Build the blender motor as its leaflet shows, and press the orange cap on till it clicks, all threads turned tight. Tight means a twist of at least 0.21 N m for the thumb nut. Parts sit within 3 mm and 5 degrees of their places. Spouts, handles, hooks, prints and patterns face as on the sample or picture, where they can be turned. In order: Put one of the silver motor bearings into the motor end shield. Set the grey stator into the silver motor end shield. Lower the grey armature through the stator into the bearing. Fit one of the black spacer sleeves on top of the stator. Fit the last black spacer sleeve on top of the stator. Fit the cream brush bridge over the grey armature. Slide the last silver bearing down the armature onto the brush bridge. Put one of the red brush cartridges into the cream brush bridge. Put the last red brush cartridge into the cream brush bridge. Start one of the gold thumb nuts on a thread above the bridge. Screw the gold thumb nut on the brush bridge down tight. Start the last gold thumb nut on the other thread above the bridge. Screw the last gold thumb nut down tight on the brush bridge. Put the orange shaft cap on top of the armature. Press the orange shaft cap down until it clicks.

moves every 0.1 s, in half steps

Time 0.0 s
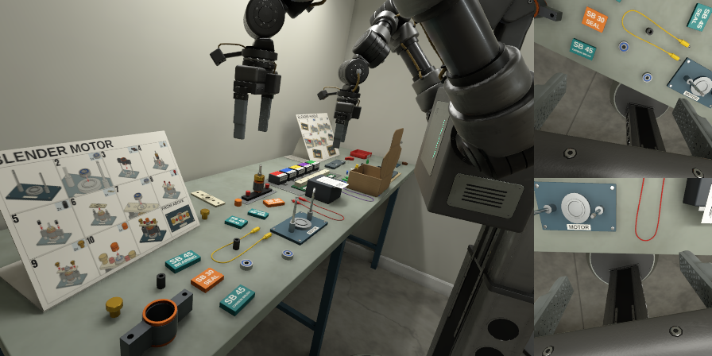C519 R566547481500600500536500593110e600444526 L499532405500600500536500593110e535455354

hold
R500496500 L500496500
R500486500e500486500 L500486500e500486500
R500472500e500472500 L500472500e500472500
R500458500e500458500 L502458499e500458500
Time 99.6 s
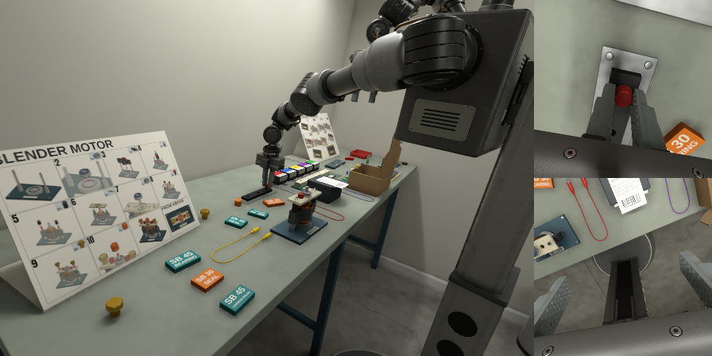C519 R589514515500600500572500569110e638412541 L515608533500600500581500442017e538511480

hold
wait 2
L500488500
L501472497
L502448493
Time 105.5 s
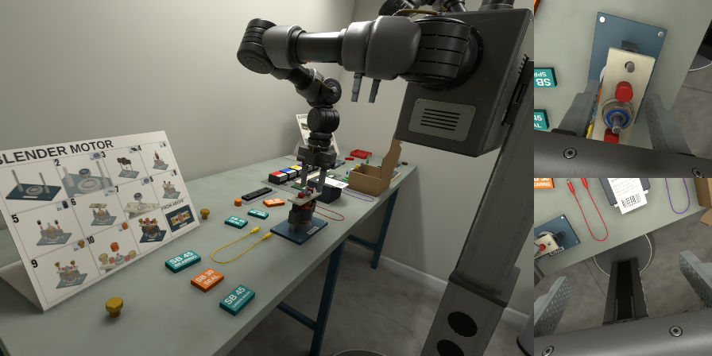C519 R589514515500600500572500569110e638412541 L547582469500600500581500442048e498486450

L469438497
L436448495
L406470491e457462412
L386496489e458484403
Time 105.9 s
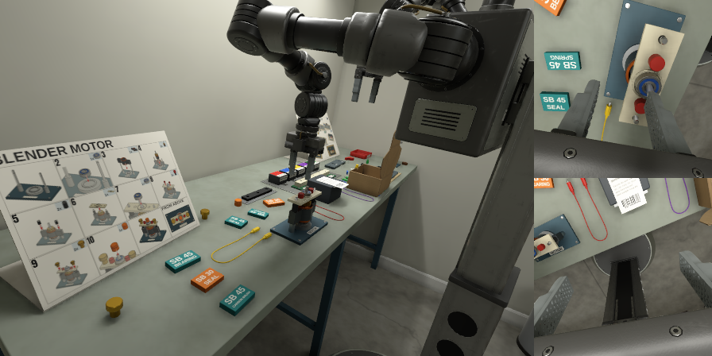C519 R589514515500600500572500569110e638412541 L534573468500600500581500442048e492476439

L382514488e464500407
L382526488e472516417
L382534490e479518429
L385538491
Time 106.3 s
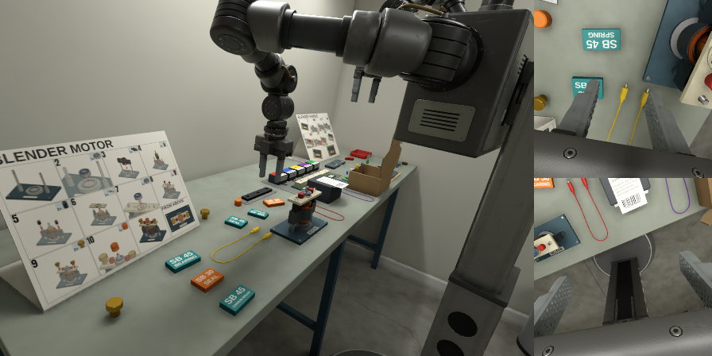C519 R589514515500600500572500569110e639412541 L511578466500600500581500442048e486478422

L384540489
L384544489
L384546489
L387548490
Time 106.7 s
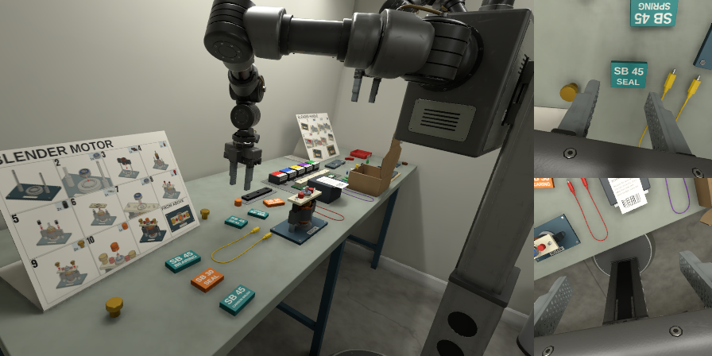C519 R589514515500600500572500569110e639412541 L489587464500600500581500442048e484483414

L389550490e499526503
L396550491
L407550493
L436544495
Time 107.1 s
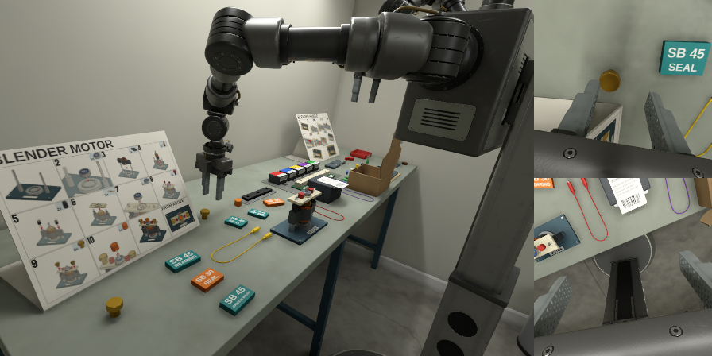C519 R589514515500600500572500569110e638411541 L471595462500600500581500442048e484488415

L465532499
L487518501
L496506501
hold
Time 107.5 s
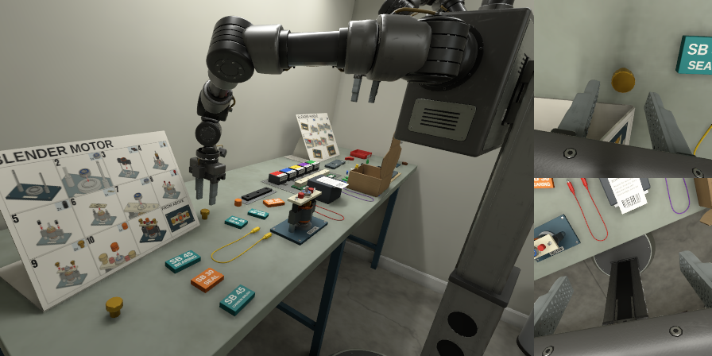C519 R589514515500600500572500569110e638411541 L466600462500600500581500442048e485492417

hold
hold
L500512500500514500500
L499524498500528500500e503522501
